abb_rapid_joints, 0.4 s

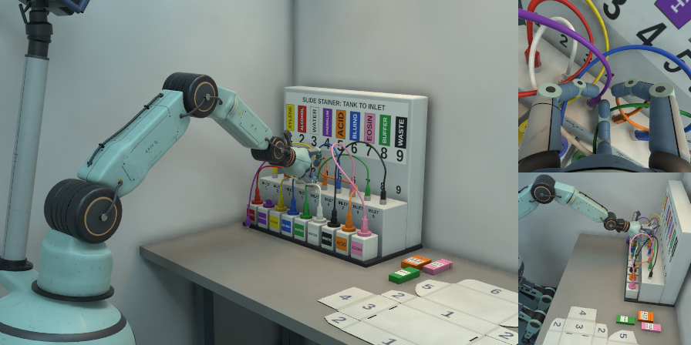R joints -11 38 77 -4 -13 89, 789 158 202, 90 19 -39, 22 -98 2, 19, tips 0 -17 133, 17 9 132, -15 8 132. Torso joints 150. Base. Camera -595 -1218 610, 63 75 -21, 76 -65 0
MoveAbsJ [-10.7,38.0,76.5,-3.6,-12.7,89.4], vmax, fine, tool0;
g_MoveTo 19.3;
Set_thumb [0.0,-17.4,133.0];
Set_index [16.5,9.5,132.3];
Set_middle [-14.7,7.6,132.3];
Set_torso [150.5];
Set_base [0.0,0.0,0.0];

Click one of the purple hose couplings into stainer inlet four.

MoveAbsJ [-10.6,33.5,83.8,-2.9,-17.2,88.5], vmax, fine, tool0;
g_MoveTo 8.9;
Set_thumb [0.0,-12.1,133.0];
Set_index [11.1,6.6,132.8];
Set_middle [-11.8,6.4,133.2];
Set_base [0.0,-0.1,0.0];
